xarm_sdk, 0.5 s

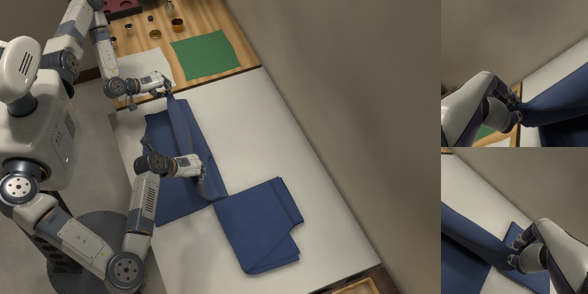R 490 10 199, 14 7 -99, 86 48 16, 0, tips 15 37 125, 21 51 126, 4 52 126, -13 47 122, -28 49 109. L 359 416 127, 48 25 -84, -74 -39 -54, 0, tips 16 -32 123, 21 -48 125, 3 -46 125, -12 -47 122, -28 -49 110. Base. Camera 635 -788 1559, -4 56 -83, 100 5 -1
right.set_servo_cartesian([490.1, 10.2, 198.7, 170.7, 0.3, 118.8])
right.set_gripper_position(0)
right.move_thumb(15.1, 36.6, 124.9)
right.move_index(20.8, 51.2, 125.9)
right.move_middle(4.2, 51.6, 125.9)
right.move_ring(-12.5, 47.1, 121.6)
right.move_little(-27.8, 48.7, 109.4)
left.set_servo_cartesian([359.5, 415.9, 127.1, -147.2, 0.1, -62.2])
left.set_gripper_position(0)
left.move_thumb(15.6, -32.2, 123.0)
left.move_index(21.2, -48.4, 125.0)
left.move_middle(2.5, -45.9, 125.0)
left.move_ring(-12.4, -46.6, 122.0)
left.move_little(-28.0, -48.6, 109.6)
base.move(0.0, 0.0, 0.0)

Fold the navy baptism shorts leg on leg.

right.set_servo_cartesian([436.8, -16.8, 139.2, 174.9, 0.0, 119.3])
right.move_thumb(19.9, 74.2, 105.6)
right.move_index(19.0, 29.7, 115.7)
right.move_middle(4.9, 40.3, 119.9)
right.move_ring(-12.4, 47.0, 121.1)
left.set_servo_cartesian([328.9, 401.2, 95.4, -141.5, 0.2, -61.3])
left.move_thumb(18.7, -62.8, 109.9)
left.move_index(18.1, -28.2, 114.4)
left.move_middle(5.5, -37.0, 119.7)
left.move_little(-28.0, -48.5, 109.6)
